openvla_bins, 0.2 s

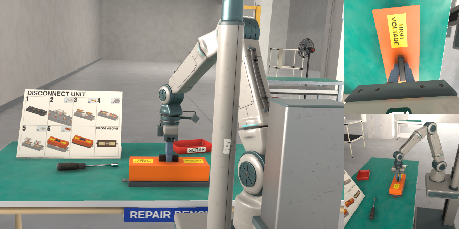R -12 151 1357, -4 98 18, 9 18 -98, 16. Base. Camera 1339, 4 -98 -18

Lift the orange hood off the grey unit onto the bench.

128 120 126 128 128 128 0 128 128 128
